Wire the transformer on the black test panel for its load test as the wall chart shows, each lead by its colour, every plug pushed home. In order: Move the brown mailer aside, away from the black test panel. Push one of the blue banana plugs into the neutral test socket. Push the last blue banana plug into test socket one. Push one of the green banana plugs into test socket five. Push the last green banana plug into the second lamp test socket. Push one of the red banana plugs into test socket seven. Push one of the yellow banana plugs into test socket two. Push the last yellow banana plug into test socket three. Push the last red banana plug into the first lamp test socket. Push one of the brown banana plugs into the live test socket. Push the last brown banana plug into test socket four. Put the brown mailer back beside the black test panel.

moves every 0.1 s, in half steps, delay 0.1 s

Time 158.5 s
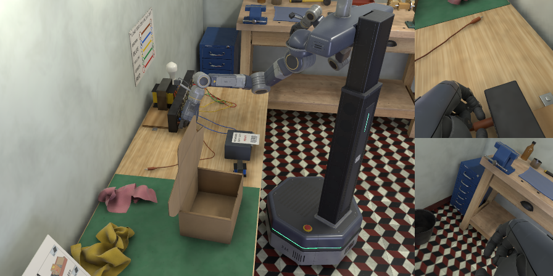C535 R621722799479598497489501599009t518530607i518564608m506543574r490540566l478540559e680735765 L467763653463588529511474596006t513468605i518438608m507455564r490457556l478458551e563728688

L528464484498498500500t504505501m500502508r500501505l500501503
L545472465496496500500t504501501i500499500m500501507r500501503l500502505
L555488441494494502500t502498500r500503504l500501504
L543496417492492502500t501498500m500499503
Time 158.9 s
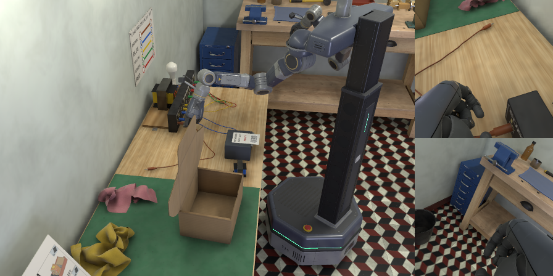C535 R621722799479598497488501599009t518530607i518564608m506543574r490540566l478540559e680735765 L476758646461589525508476597010t517471606i518436608m507457572r490459562l478461557e568731687

L523500402492490500500r500502503
L502502396492490500500r500500502l501500501
L483500400490490502500e456492475
L463500407490490502500r500499501l500500501
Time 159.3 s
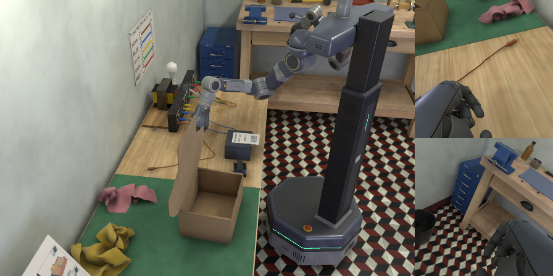C535 R621722799479598497488501599009t518530607i518564608m506543574r490540566l478540559e680735765 L478758626460590517502482598009t517470606i518435608m507456574r490460565l479461559e565733683

L445500417490490502500l500500501
L433498423490490500500r500500501
L427498425490490502500
L427498425490490502500
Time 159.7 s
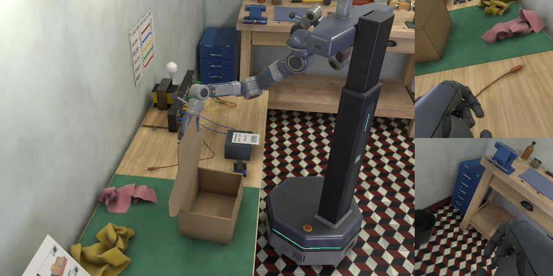C535 R621722799479598497488501599009t518530607i518564608m506543574r490540566l478540559e680735765 L463758606458591507494490599009t517470606i518435608m507456574r490460566l479461560e547726672

L427498427492490502500
L429498427492490502500
L433504429490490502500
L447516439492492502500
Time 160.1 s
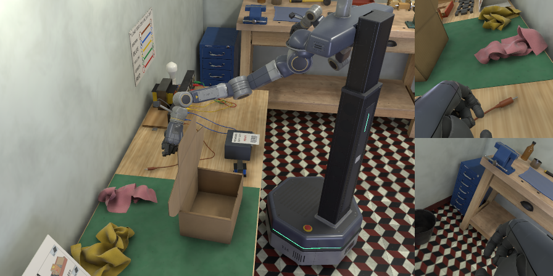C535 R621722799479598497488501599009t518530607i518564608m506543574r490540566l478540559e680735765 L448759589458591498486496599009t517470606i518435608m507456574r490460566l479461560e534717656

L461528451494492500500
L476532468494494500500
L490530478
L498518490
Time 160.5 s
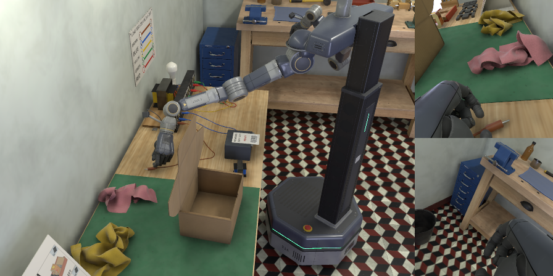C535 R621722799479598497488501599009t518530607i518564608m506543574r490540566l478540559e680735765 L442766581459591492482500598009t517470606i518435608m507456574r490460566l479461560e530713643

hold
hold
hold
hold
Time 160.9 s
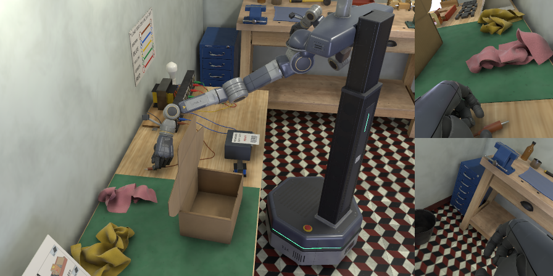C535 R621722799479598497488501599009t518530607i518564608m506543574r490540566l478540559e680735765 L442767580459591492482500598009t517470606i518435608m507456574r490460566l479461560e530713643

L504498502
hold
L502496502
hold
hold
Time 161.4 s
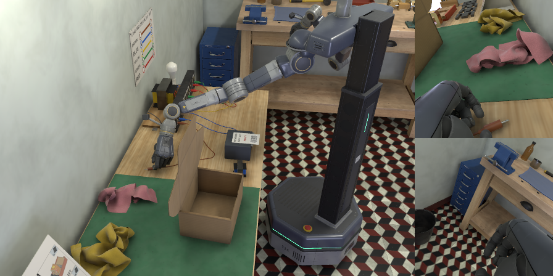C535 R621722799479598497488500599009t518530607i518564608m506543574r490540566l478540559e680735765 L442766581459591492482500598009t517470606i518435608m507456574r490460566l479461560e530713643

hold
L500510496500500502500
L498522494500502502500
L498526496
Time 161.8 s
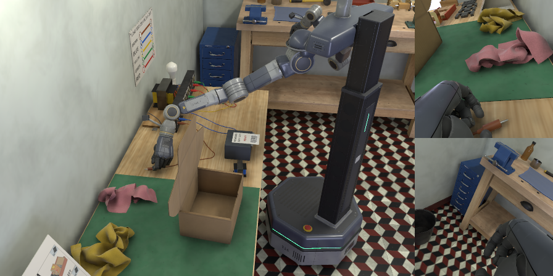C535 R621722799479598497488501599009t518530607i518564608m506543574r490540566l478540559e680735765 L441768580458591492483500598009t517470606i518435608m507456574r490460566l479461560e530713642

L500522498
L502510500
hold
Lt500500501
hold
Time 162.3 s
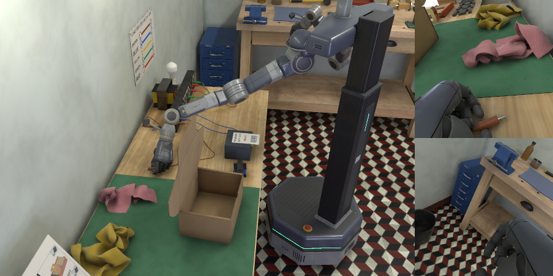C535 R621722799479598497488501599009t518530607i518564608m506543574r490540566l478540559e680735765 L441772580458590493483500599009t518470606i518436607m507456574r490460566l479461560e530713639

Lt500497501i500504501
Lt500496500
Li501505500
Lt500497500i501505500
Li501505500
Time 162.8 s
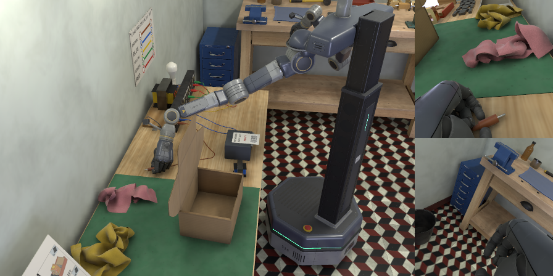C535 R621722799479598497488501599009t518530607i518564608m506543574r490540566l478540559e680735765 L441772580458590493483500599003t518466606i519440608m507456574r490460566l479461560e530713639

Lt500501500i500501500
Lt500501499i500502499r500500499l500500499
Lt500498497i500504497m500500497r500500497l500500497
Lt500495497i501505497l501500497
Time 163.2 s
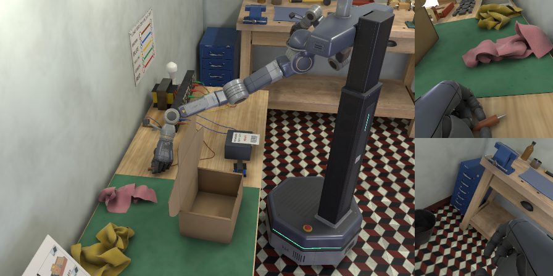C535 R621722799479598497488501599009t518530607i518564608m506543574r490540566l478540559e680735765 L441772580458590493483500599002t518467606i519442607m507456573r490460565l479461559e530713639

L502492500m500500497r500500497
L502480500t500497499i500503499m500500497r500500497l501499498
L502460502t500499500i500502500m500500497l500500498
L506444508m500500497r500499497l500500498e497496536
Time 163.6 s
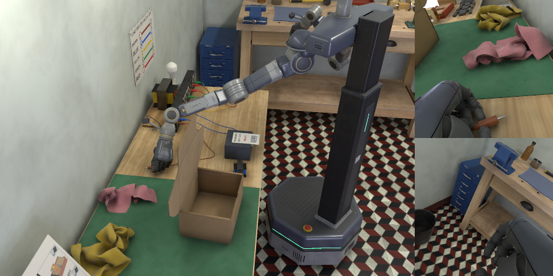C535 R621722799479598497488500599009t518530607i518564608m506543574r490540566l478540559e680735765 L441768580458591493483500599001t518465605i518442607m507456569r490460561l479460556e530713642

L520440526498504500500m500500497l500500498e507508562
L533444546494506500500l500499499e521524582
L551464561494508500500r499499499l500499499
L565484569494508498500t500498499i500504498
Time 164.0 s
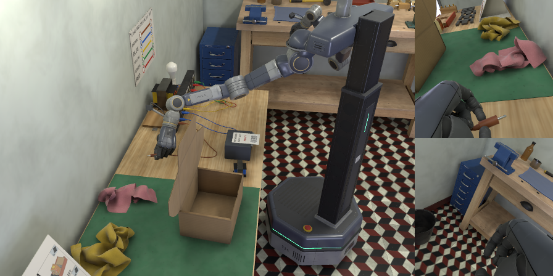C535 R621722799479598497489500599009t518530607i518564608m506543574r490540566l478540559e680735765 L446758588458590492487503599001t518465606i518442608m507456566r491459559l479460554e532715653

L573494569494506498500t501497499i501504498m500500499r499499499l500499499
L573496569494506500500i501505498m500499498r500499498l500499498
L573498569494508500500t500496498m500499498
L573500571494508500500t500495498i501505497m500499498r500499498l500500498
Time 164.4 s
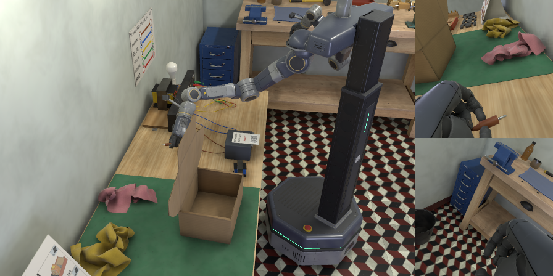C535 R621722799479598497489500599009t518530607i518564608m506543574r490540566l478540559e680735765 L463757605458590490493508599002t518466606i519443608m507455565r490458557l478458552e552730672

L573500571494506500500e586542533
L569500573494506498500t501494498i501506497m500500499r500499499e584536525
L559500579494508498500e580530513
L547502585494508500500e570524507
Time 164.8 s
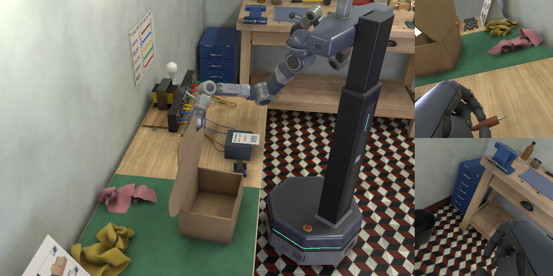C535 R621722799479598497488501599009t518530607i518564608m506543574r490540566l478540559e680735765 L477756622457590488499513599001t518465606i519443608m507455563r490457556l478459551e571739678

L531502592496506500500
L519500596496506500500
L513500600494508500500
L511502600494508500500
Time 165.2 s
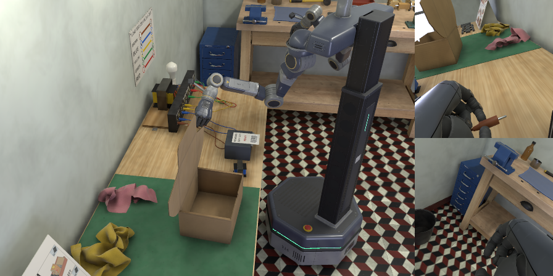C535 R621722799479598497488501599009t518530607i518564608m506543574r490540566l478540559e680735765 L482757643456589487505517598001t518465606i519443608m507455563r490457556l478459551e581741679

L511500598496508500500t500496498i500504498
L511498598496508500500t500498499i500503499m500500501r500500501l501500501
L511500598494508500500m500501502r500501502
L509500598494508500500l501501502
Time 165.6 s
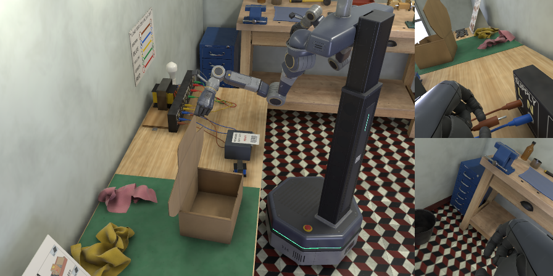C535 R621722799479598497488501599009t518530607i518564608m506543574r490540566l478540559e680735765 L484757665455588485511521597002t518466606i518443608m507455564r490457557l478459552e584740683

L509498598496508500500m500501502r500501502
L511500598496508500500e502476534
L511504592496506500500
L507506586498504500500
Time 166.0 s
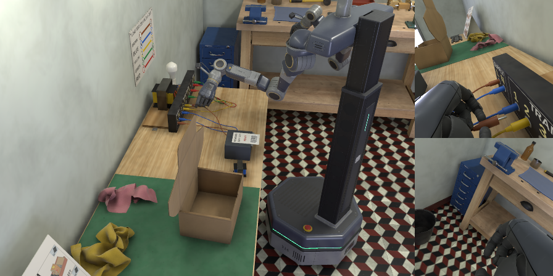C535 R621722799479598497488501599009t518530607i518564608m506543574r490540566l478540559e680735765 L486757687454588484516525595001t518466606i518443608m507456566r490458559l479460553e584735690

L501514568
L497522550
L496526532
L496522520
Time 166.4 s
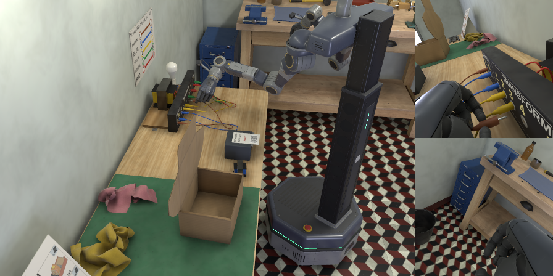C535 R621722799479598497488501599009t518530607i518564608m506543574r490540566l478540559e680735765 L486761699454587484516526595001t518466606i518443608m507456566r490458559l479460553e581731694

L498512508
hold
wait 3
L500500496
L498500494
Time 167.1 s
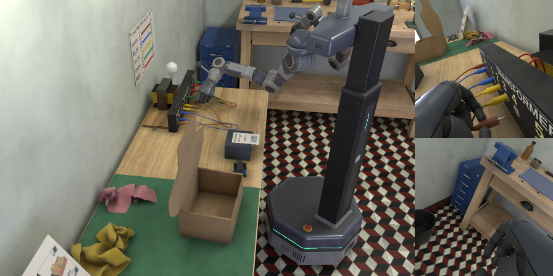C535 R621722799479598497488501599009t518530607i518564608m506543574r490540566l478540559e680735765 L485763701454588484516525595001t518466606i518443608m507456566r490458559l479460553e580730694

hold
hold
hold
L492500500500498500500
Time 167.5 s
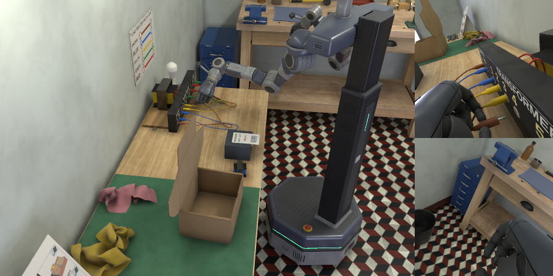C535 R621722799479598497488501599009t518530607i518564608m506543574r490540566l478540559e680735765 L485763700454588484516525595001t518466606i518443608m507456566r490458559l479460553e580731694

L482498500500494500500
L482498500
L486498500
L488498502
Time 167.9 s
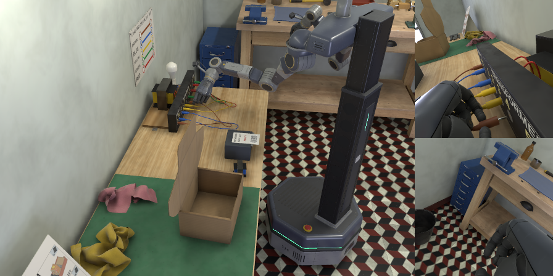C535 R621722799479598497488501599009t518530607i518564608m506543574r490540566l478540559e680735765 L481763701455588483514526596001t518466606i518443608m507456566r490458559l479460553e576728695

L488498500
hold
hold
Lt501497499m500500501l500500501
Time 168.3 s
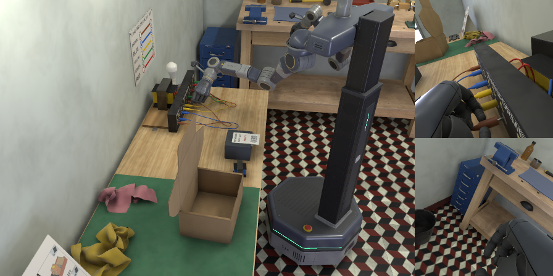C535 R621722799479598497488501599009t518530607i518564608m506543574r490540566l478540559e680735765 L480763701455588483514526596001t517466606i518443608m507456566r490458559l479460553e574727695

Lt501496499i501504498
L498500498
Lt502492497i502508496
L496498500t503487493i503513492m500500499l500500499
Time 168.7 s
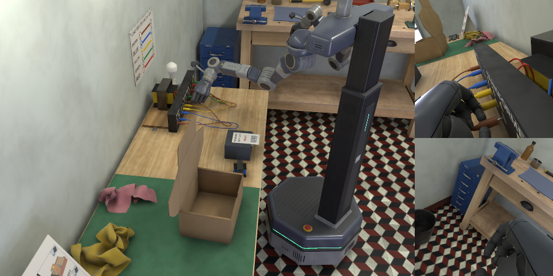C535 R621722799479598497488501599009t518530607i518564608m506543574r490540566l478540559e680735765 L480763701455588483514526596000t517465606i519443608m507456567r490458559l478460554e574727695

L490498502t503481489i503518488m500499498r500499499l500499499
L486498504t503479487i504519486r500499498l500499498
L482498506t504477485i505521484m500499498
L480498508i505522483m500500498r499499498l500499498
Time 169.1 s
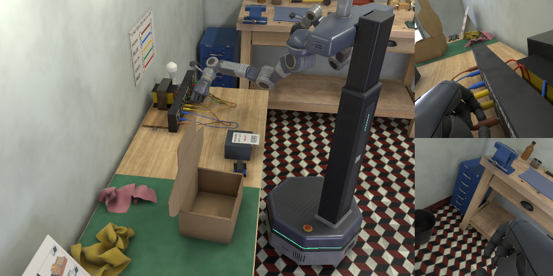C535 R621722799479598497488501599009t518530607i518564608m506543574r490540566l478540559e680735765 L478763701455588483513526596000t517464606i519443608m507455565r490457557l478459552e572725696

L478496508t505477485
L478496510
L474496510
L472496510
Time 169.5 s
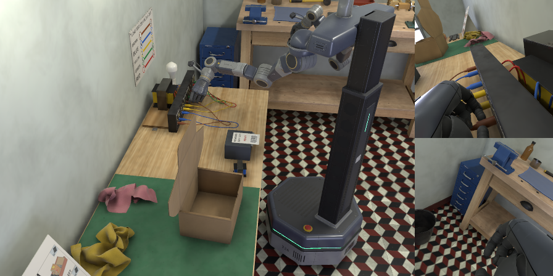C535 R622722799479598497488500599009t518530607i518564608m506543574r490540566l478540559e680735765 L477763702456588482513526596000t515463605i518443608m507455563r489457556l478458551e569723696

hold
hold
hold
L490498502t505484490i504519487
L500500496t502494497i501507496
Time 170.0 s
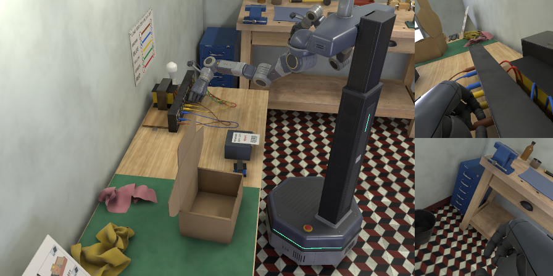C535 R622722799479598497488500599009t518530607i518564608m506543574r490540566l478540559e680735765 L476763702455588483513526596000t513463605i518442608m507455563r489457556l478458551e568722696

L502500496t500501500i500499500
Lt500502500i500498500
Lt500504501i500497500
L502500496t500504501i500497500
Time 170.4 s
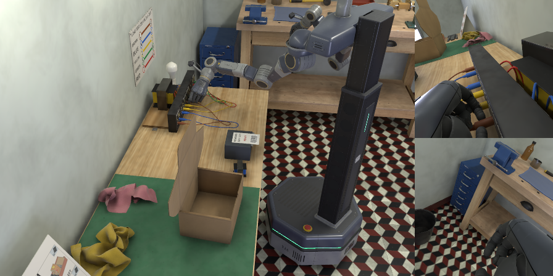C535 R621723800479598497488501599009t518530607i518564608m506543574r490540566l478540559e680735765 L476763702454587483514525596001t513464604i518440608m507455563r489457556l478458551e570724696

L518500492
L534502488t500503500e534518498
L526502488t500501499e526512500
Lt501500500i499499500m500501502r500501502l500501501
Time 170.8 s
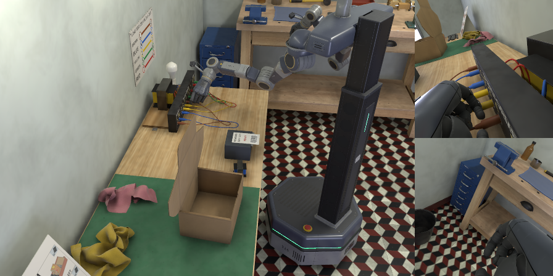C535 R621723799479598497489501599009t518530607i518564608m506543574r490540566l478540559e680735765 L480764701455588483514525596007t513468605i518438608m507455563r489457556l478458551e576727695

Lt502500501m500501506r500502503l501502503
Lt503500501r501503504l501502506
L502498498t504498501i501505499m499500509r501502508l501502508
L502498498t503496501r500501507l501501506
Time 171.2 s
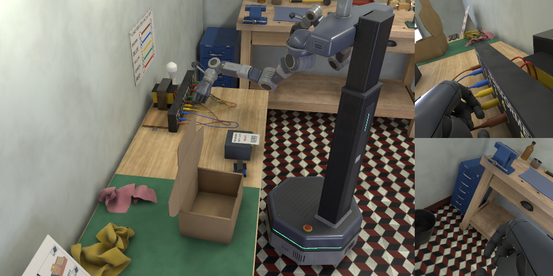C535 R621722799479598497488501599009t518530607i518564608m506543574r490540566l478540559e680735765 L480764700455588483514525596006t516468606i518437608m507457569r490459560l478460555e576727695

Li501506500
Lt500497500i500505500
Lt500503500i500505500
Li501505500
